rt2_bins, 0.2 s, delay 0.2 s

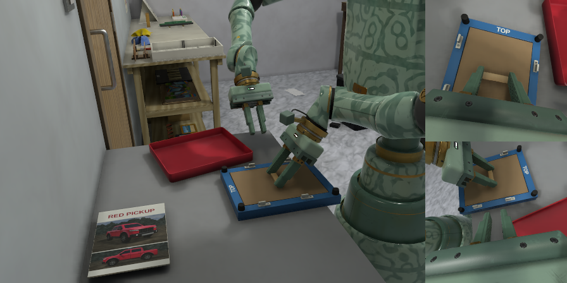R 417 -32 99, 2 67 -74, 100 -4 0, 20. L 422 113 39, 60 -3 -80, -5 -100 0, 48. Base. Camera 716 830 506, -18 -88 -43, -97 23 -6

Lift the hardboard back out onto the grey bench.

0 128 128 128 128 128 128 209 128 128 135 128 128 128 168 128 128 128
